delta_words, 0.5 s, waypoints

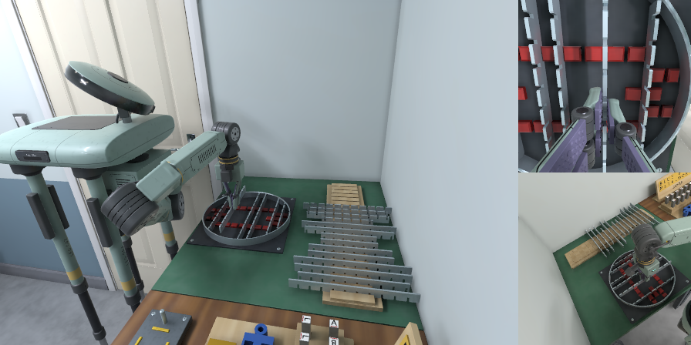R -120 498 867, 0 100 -1, -97 0 23, 4. Base. Camera 1444, -3 41 91, 100 7 0

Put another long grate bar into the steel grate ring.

R down 27 away 1 tipaway 0 close 4 B500500500
